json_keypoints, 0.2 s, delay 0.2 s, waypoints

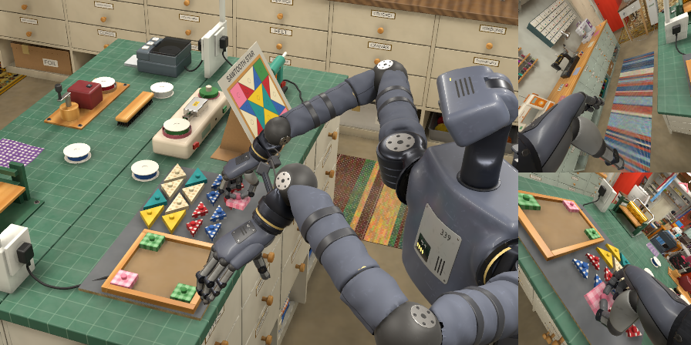R 338 -560 928, 0 0 -100, 96 -29 0, 2, tips 18 34 106, 18 57 108, 7 43 64, -10 41 57, -21 41 52. L 536 -7 1171, 0 0 -100, -100 0 0, 96, tips 15 12 123, 21 -106 124, 4 -106 125, -13 -107 122, -28 -104 102. Camera 851 926 2064, -30 -78 -56, -94 35 1
{"right": {"points": [338.3, -559.5, 1048.5, 327.7, -556.6, 928.5, 348.6, -562.9, 928.5], "thumb": [18.0, 33.5, 106.5], "index": [18.3, 57.2, 108.3], "middle": [6.8, 43.4, 64.0], "ring": [-9.6, 40.8, 57.2], "little": [-21.5, 40.7, 52.1]}, "left": {"points": [536.4, -7.2, 1291.2, 478.4, -7.1, 1171.3, 594.4, -7.1, 1171.2], "thumb": [15.1, 12.0, 123.1], "index": [21.1, -105.7, 124.2], "middle": [4.0, -106.2, 125.3], "ring": [-12.5, -106.9, 121.6], "little": [-28.1, -104.4, 102.2]}}

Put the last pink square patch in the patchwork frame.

{"right": {"points": [387.6, -509.8, 1048.0, 378.3, -506.5, 928.0, 397.3, -512.9, 928.0], "thumb": [18.9, 41.8, 102.6], "index": [20.1, 48.1, 102.5], "middle": [6.8, 44.4, 63.2], "ring": [-9.7, 41.0, 56.7], "little": [-21.2, 40.8, 52.0]}, "left": {"points": [536.5, -7.0, 1291.0, 478.4, -7.1, 1171.0, 594.4, -6.8, 1171.0]}}
